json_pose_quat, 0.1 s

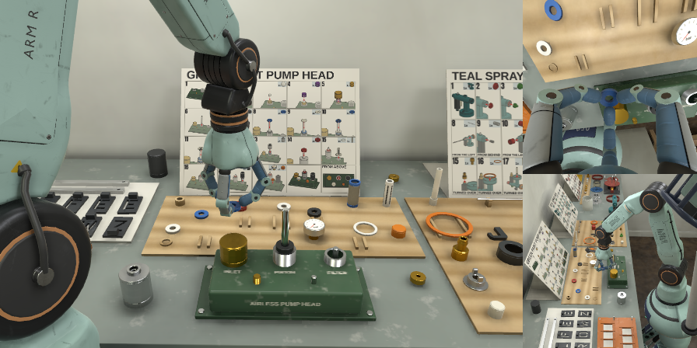R 316 -176 108, 1 0 -100, -63 -77 -1, 23, tips 0 -22 133, 17 10 133, -15 8 133. Base. Camera -334 -246 501, 89 3 -45, 3 -100 0
{"arm": {"position": [0.316, -0.176, 0.108], "rotation": [0.003, -0.942, 0.337, -0.005], "gripper": 0.023, "thumb": [0.000, -0.022, 0.133], "index": [0.017, 0.010, 0.133], "middle": [-0.015, 0.008, 0.133]}, "base": [0.000, 0.000, 0.000]}

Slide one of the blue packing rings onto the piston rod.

{"arm": {"position": [0.292, -0.209, 0.140], "rotation": [-0.001, -0.942, 0.336, -0.002], "gripper": 0.008, "thumb": [0.000, -0.015, 0.129], "index": [0.008, 0.004, 0.127], "middle": [-0.005, 0.003, 0.126]}}
